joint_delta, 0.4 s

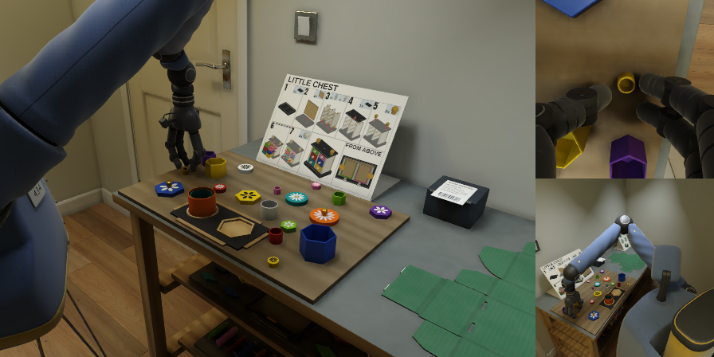R joints 130 -9 -109 108 -52 30 93, 505 290 48, 0 1 -100, -47 88 1, 25, tips 0 -24 177, 15 23 178, -15 23 178. Torso joints 429. Base. Camera 300 -876 545, 33 84 -42, 93 -36 2

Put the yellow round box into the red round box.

R495496494502506490504501t500500500i500500500m500500500 B500500500
